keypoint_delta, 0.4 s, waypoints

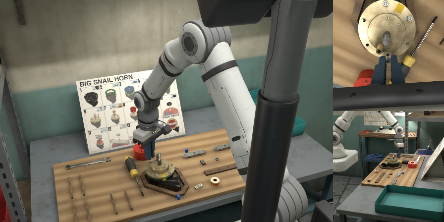R -69 742 986, 1 100 0, -63 0 -78, 8. Base. Camera 1704, -1 50 87, 100 1 0

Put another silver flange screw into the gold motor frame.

R501502500495501496501500503
